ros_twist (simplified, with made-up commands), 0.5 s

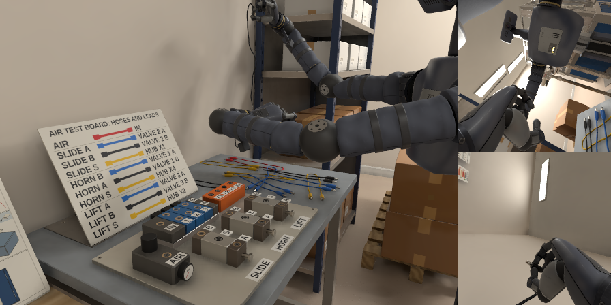R 618 -363 1438, 84 55 -5, -39 66 64, 0, tips 18 36 106, 19 56 107, 7 45 63, -10 43 56, -22 42 51. L 471 -103 1052, -46 -72 -52, 76 -2 -64, 13, tips 18 -27 106, 17 -67 107, 6 -43 74, -9 -40 66, -21 -39 60. Base. Camera 448 938 1251, 18 -95 -25, -98 -19 0

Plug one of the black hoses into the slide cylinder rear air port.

right_twist: {linear: {x: 0.000, y: 0.000, z: 0.000}, angular: {x: 0.00, y: 0.00, z: 0.00}}
right_gripper: {position: 0.000}
right_thumb: {thumb_x: 0.000, thumb_y: 0.000, thumb_z: 0.000}
right_index: {index_x: 0.000, index_y: 0.000, index_z: 0.000}
right_middle: {middle_x: 0.000, middle_y: 0.000, middle_z: 0.000}
right_ring: {ring_x: 0.000, ring_y: 0.000, ring_z: 0.000}
right_little: {little_x: 0.000, little_y: 0.000, little_z: 0.000}
left_twist: {linear: {x: 0.000, y: 0.000, z: 0.000}, angular: {x: 0.00, y: 0.00, z: 0.00}}
left_gripper: {position: 0.012}
left_thumb: {thumb_x: 0.000, thumb_y: 0.000, thumb_z: 0.000}
left_index: {index_x: 0.000, index_y: 0.000, index_z: 0.000}
left_middle: {middle_x: 0.000, middle_y: 0.000, middle_z: 0.000}
left_ring: {ring_x: 0.000, ring_y: 0.000, ring_z: 0.000}
left_little: {little_x: 0.000, little_y: 0.000, little_z: 0.000}
cmd_vel: {linear: {x: 0.000, y: 0.000}, angular: {z: 0.000}}
